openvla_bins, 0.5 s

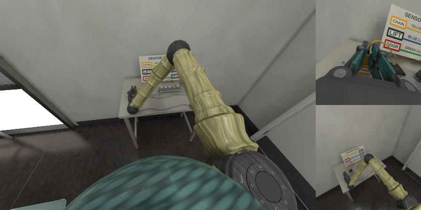R -213 -140 937, -12 -73 67, 99 -8 8, 12. Base. Camera 670, 0 -68 -74

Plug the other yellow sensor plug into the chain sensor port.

128 128 130 128 128 128 62 128 128 128
